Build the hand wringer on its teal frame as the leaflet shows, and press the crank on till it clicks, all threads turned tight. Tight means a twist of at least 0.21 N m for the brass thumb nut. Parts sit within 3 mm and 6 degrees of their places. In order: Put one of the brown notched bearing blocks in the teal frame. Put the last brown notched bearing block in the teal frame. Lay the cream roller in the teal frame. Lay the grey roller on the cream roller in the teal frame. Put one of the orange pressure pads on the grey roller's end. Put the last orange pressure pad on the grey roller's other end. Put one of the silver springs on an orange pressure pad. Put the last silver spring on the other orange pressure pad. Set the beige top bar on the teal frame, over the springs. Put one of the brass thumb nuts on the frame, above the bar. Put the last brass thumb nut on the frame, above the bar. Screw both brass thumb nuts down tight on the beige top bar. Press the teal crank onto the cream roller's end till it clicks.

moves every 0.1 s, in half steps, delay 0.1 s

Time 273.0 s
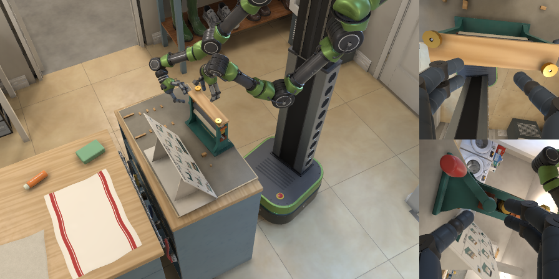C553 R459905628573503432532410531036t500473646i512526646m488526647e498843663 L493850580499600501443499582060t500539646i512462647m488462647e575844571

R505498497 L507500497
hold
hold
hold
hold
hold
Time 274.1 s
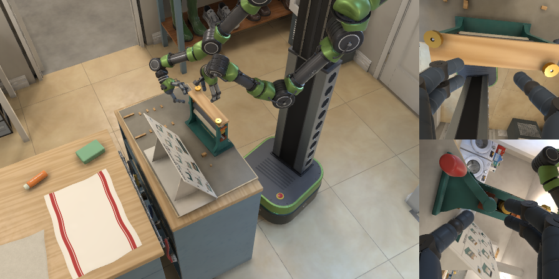C553 R459905628573503432532410531036t500473646i512526646m488526647e499843663 L494851580499600501443499582060t500539646i512462647m488462647e575844571

done
